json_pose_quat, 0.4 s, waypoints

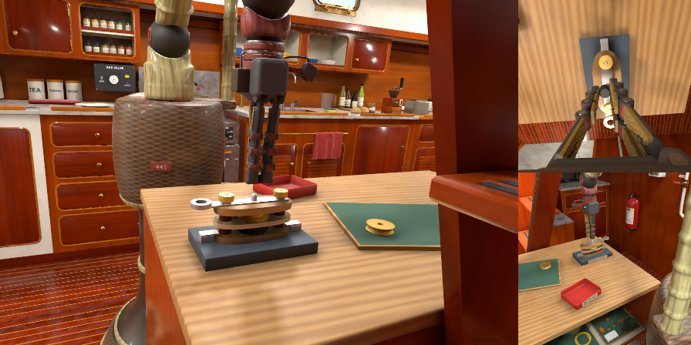R 667 244 139, 0 -1 -100, 96 27 0, 18. Base. Camera 1246 190 285, -96 10 -25, 9 99 6
{"arm": {"position": [0.667, 0.244, 0.139], "rotation": [0.001, 0.603, 0.798, -0.003], "gripper": 0.018}, "base": [0.000, 0.000, 0.000]}

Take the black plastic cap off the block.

{"arm": {"position": [0.581, 0.277, 0.135], "rotation": [0.005, 0.750, 0.662, -0.002], "gripper": 0.000}}
